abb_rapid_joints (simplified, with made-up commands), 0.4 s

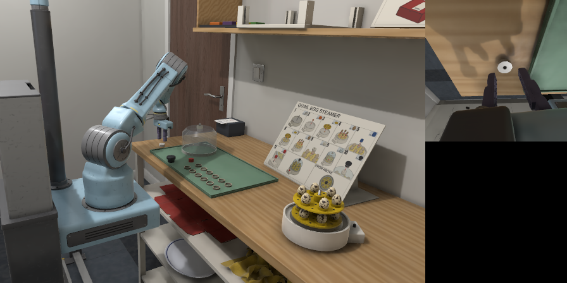R joints -27 56 42 83 -59 67 51, 438 460 45, -1 0 -100, 17 -98 0, 36. Torso joints 524. Base. Camera -208 -975 514, 53 80 -30, 84 -54 4
MoveAbsJ [-27.1,55.8,41.7,83.3,-58.7,66.8,50.6], v10, fine, tool0;
g_MoveTo 35.6;
Set_torso [524.5];
Set_base [0.0,0.0,0.0];

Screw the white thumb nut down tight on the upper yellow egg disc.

MoveAbsJ [-27.2,56.1,41.5,83.6,-58.8,65.9,51.2], v10, fine, tool0;
Set_base [0.0,-0.2,0.0];
